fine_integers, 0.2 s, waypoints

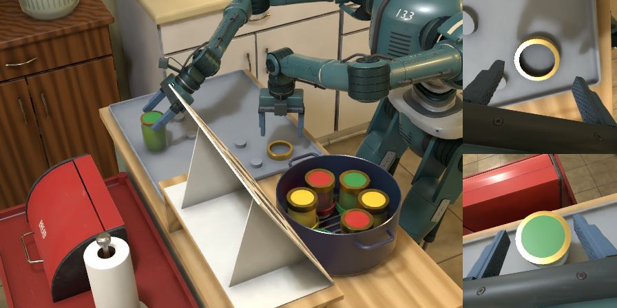R 717 -195 106, 78 -5 -62, -6 -100 1, 82. L 420 -15 76, 1 1 -100, -86 50 0, 87. Base. Camera 1102 1337 1141, -29 -74 -60, -91 40 -5
71738,-19508,10589,27983,-801,13502,8169,42033,-1539,7604,-15619,27137,53,8676,0,0,0

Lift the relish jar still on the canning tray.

71960,-19653,9033,26832,-806,15659,8169,42113,-1479,7104,-15972,26928,-81,8676,4,-25,-1
